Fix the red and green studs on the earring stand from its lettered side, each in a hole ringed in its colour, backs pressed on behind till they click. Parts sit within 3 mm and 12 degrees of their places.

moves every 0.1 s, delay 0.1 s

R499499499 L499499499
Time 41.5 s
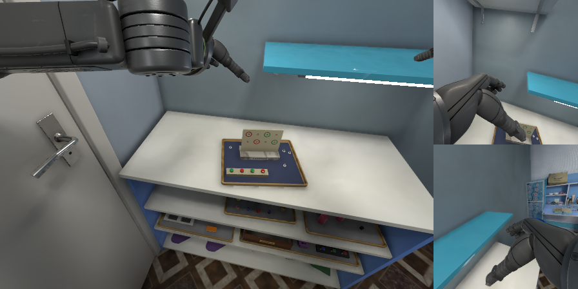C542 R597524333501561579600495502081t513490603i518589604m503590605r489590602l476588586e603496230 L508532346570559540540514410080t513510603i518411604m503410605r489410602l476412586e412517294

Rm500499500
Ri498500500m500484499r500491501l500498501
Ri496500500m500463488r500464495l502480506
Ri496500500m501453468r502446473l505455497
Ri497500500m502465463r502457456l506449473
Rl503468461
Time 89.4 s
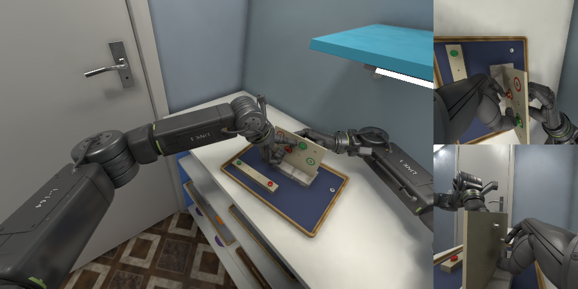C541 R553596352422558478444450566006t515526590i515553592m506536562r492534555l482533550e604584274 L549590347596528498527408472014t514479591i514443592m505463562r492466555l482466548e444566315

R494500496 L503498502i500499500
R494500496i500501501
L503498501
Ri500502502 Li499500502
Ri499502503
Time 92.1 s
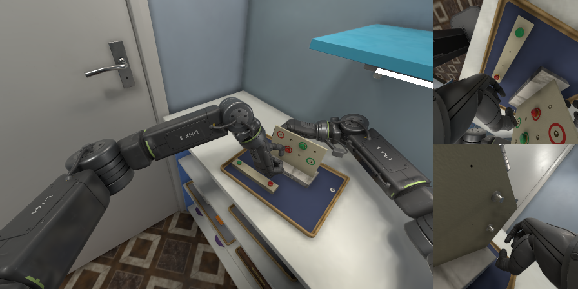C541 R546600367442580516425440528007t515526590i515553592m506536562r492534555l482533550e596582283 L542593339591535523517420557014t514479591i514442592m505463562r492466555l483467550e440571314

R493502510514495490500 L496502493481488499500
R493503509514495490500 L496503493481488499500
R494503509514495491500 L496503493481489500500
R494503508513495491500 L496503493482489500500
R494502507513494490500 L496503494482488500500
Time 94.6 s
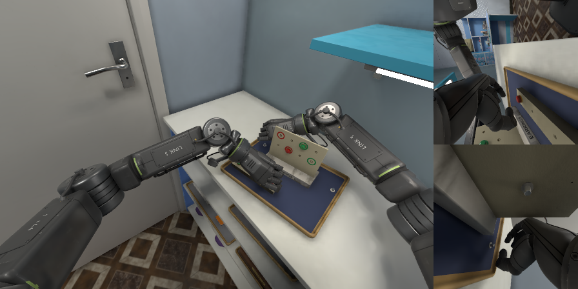C542 R540607376469574560407488467007t515526590i515553592m506536562r492534555l482533550e592581288 L537603330573563527462504593014t514479591i514442592m505463562r492466555l483467550e434586307

R500510498 L500510499
R499508499 L499508499
R499506499 L499506499
R499505499 L499504499
hold
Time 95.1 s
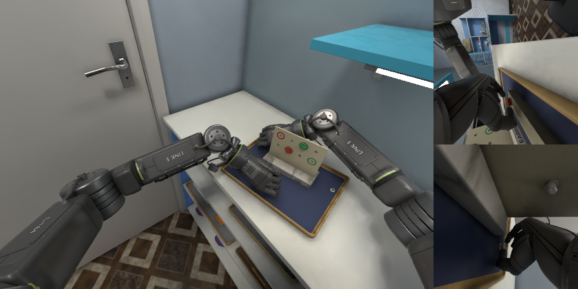C541 R539609376469574560406488468007t515526590i515553592m506536562r492534555l482533550e590581288 L536606331573563526463504593014t514479591i514442592m505463562r492466555l483467550e433586308

hold
Rt500501500i500497500 Lt501497500i501503500
Rt500503500i500495500 Lt501495500i501505500
Ri500495500
Ri501495500 L500500499i500505500
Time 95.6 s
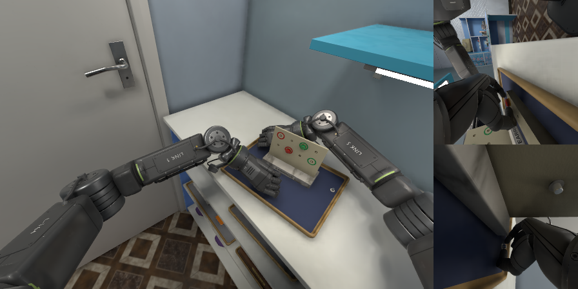C542 R540612376469574560407488467005t514526590i515551592m506536562r492534555l482533550e591584288 L537609330573563527462504593011t514478591i515444592m505463562r492466555l483467550e434589306

Rt501503501i501495500 Li500505500
Rt501503500i501495499 Lt501498499i501505500
Rt501503500i500495499 Lt501497500i501505500
Rt501501499i500498499 Lt501500500i500501500
Rt501503498i501496497m500500498r500500498l500500498 Lt501499499i500502499l500500499
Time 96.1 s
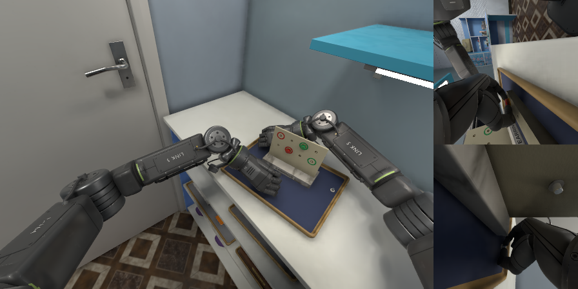C541 R540612376469574560407488467000t514529591i516546593m506536562r492534555l482533550e591584288 L537609330573563527462504593005t514475591i516451592m505463562r492466555l483467550e434589306

Rm500500497l501500498 Lt501497498i500503498m500500497r500500497l500500498
Rt501505498i501495497r500500497 Lt501496499i501505498
R500498499m500500497l501500498 L499498499i501504498l500500498
R500495499 L499495499t501498499i501503499m500500497r500500498l500500498
R500492499t501503499i501496498m500500498r499500498l500500498 L499492500
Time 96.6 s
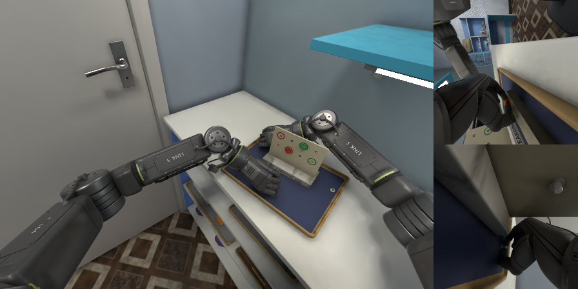C542 R540612376469574560407488467000t514529590i516546592m506536559r492534553l483533548e591584288 L537609330573563527462504593004t514474590i516452592m505463559r492466553l482467548e434589306

R499489499m500501499 L500489499l500499499
R499488499r500501499l500501499 L500488499
R499487499i500496498 L500487499
R500488499 L499487499
R500490499 L499488499
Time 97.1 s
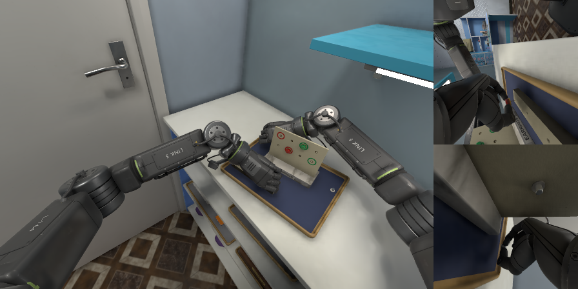C541 R539606376470574560406488468000t514528591i516546592m506537557r492534551l482534546e591580288 L536602331573563526463504593004t515474590i516452592m505463557r492466551l482466546e433585309

R500493499 L499492499
hold
hold
hold
R499498499497501502500 L500498501503502499500
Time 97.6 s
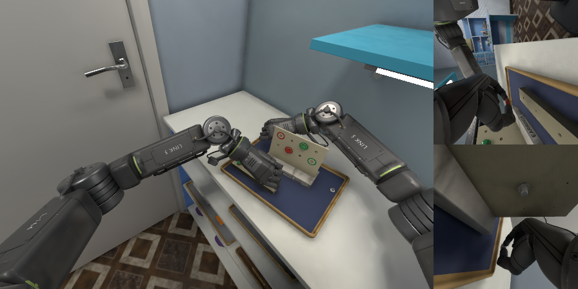C541 R539603376469574560406488468000t514528591i516546592m506537557r492534551l482534546e591578289 L536599331573563526463504593004t515474590i516452592m505463557r492466551l482466546e433583309

R499495500494502504500 L500497502507503497500
R499493500490504506500 L500496504512506495500
R500491500487505508500 L499496506516507494500
R500490500485506509500 L499495507518508494500
R500490500484506510500 L499494507519508494500
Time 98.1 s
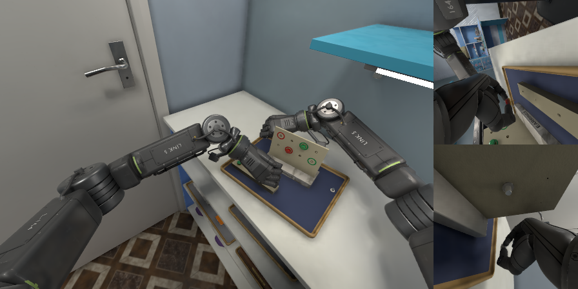C541 R539601376466579551406476475000t514528591i516546592m506537557r492534551l482534546e590577290 L537598333579554530470492595004t515474590i516452592m505463557r492466551l482466546e433583309

R500490499484507510500 L500494507519509493500
R500490497485507510500 L500495507519509493500
R500491496485507510500 L500495507519509493500
R500491495485506510500 L500494507518508493500
R500492494485506510500 L500494507518508493500
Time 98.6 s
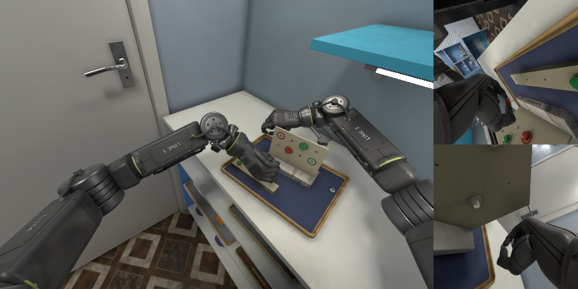C541 R539597375457583535410457493000t514528591i516546592m506537557r492534551l482534546e588576291 L537595336588536531481466592004t515474590i516452592m505463557r492466551l482466546e433584309

R500492493485506510500 L500495507519508493500
R501493492485506510500 L500495507519509494500
R501493492485506510500 L500495508519509494500
R501494492486506510500 L500494508519508493500
R502494491485506511500 L499494508519508493500
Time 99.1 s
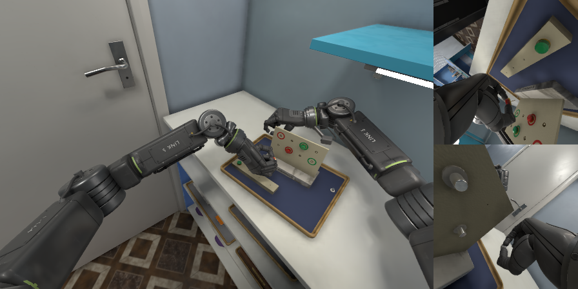C541 R539594372447582520418444513000t514528591i516546592m506537557r492534551l482534546e589577290 L538592340595518526488442581004t515474590i516452592m505463557r492466551l482466546e433585309

R503495491485505511500 L499494507519508493500
R504495491485505512500 L500494507519508493500
R505495492485504512500 L501495507519508493500
R505495492484504512500 L501495508519508494500
R506495492484503512500 L501494508519508494500
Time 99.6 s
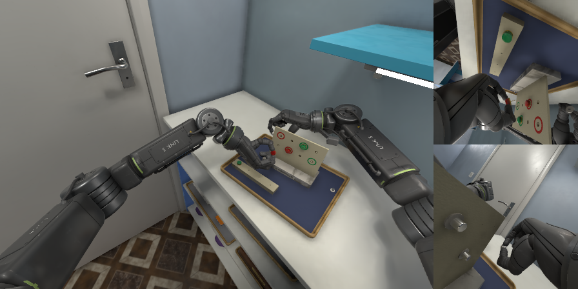C541 R541592368433574506431436533000t514528591i516546592m506537557r492534551l482534546e592579287 L538589344599500516490422562004t515474590i516452592m505463557r492466551l482466546e434586308

R507494492484502512500 L501494508519508494500
R509494492484501512500 L501494508519508493500
R510493492484501512500 L501494508519508493500
R510491492483500511500 L501494509519508493500
R509490492484499510500 L503494509518507494500
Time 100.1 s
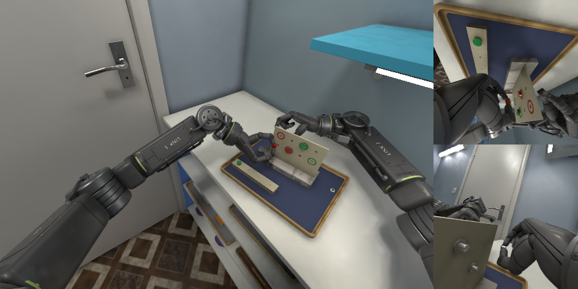C541 R544589365421560491445435552000t514528591i516546592m506537557r492534551l482534546e594581285 L539586347599487501488408538004t515474590i516452592m505463557r492466551l482466546e436586309

R506491492486497509500 L505495509516506495500
R503493492490497507500 L505496509512504496500
R500496494494498504500 L504497506507503497500
R499498496497499501500
hold
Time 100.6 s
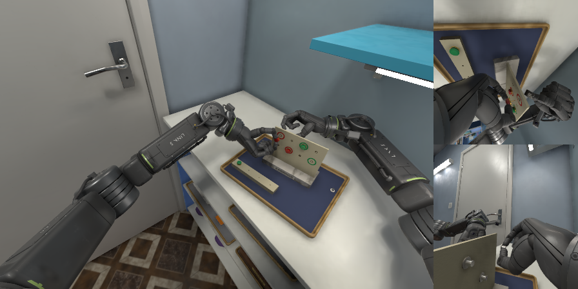C541 R547586362415548479450439561000t514528591i516546592m506537557r492534551l482534546e594581285 L541585351598481490484403520004t515474590i516452592m505463557r492466551l482466546e440586309

hold
R499499499
L499499499500499500500
R498498498501499500500 L499499499500498500500
R497498496501498499500 L500499499500497500500
R496498496 L500499500
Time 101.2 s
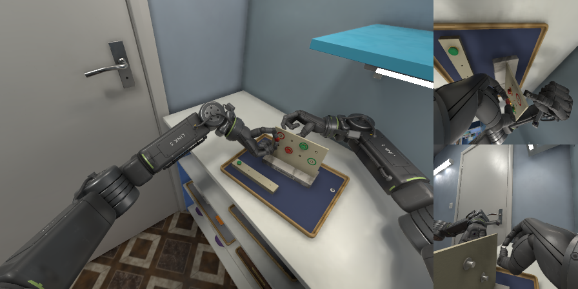C541 R546585361415548478449439561000t514528591i516546592m506537557r492534551l482534546e594581285 L541585351598481491483403520004t515474590i516452592m505463557r492466551l482466546e440586309

L501499501
R497499497 L501499502
L502499502
R498499497 L502499503
R498499497 L503499503
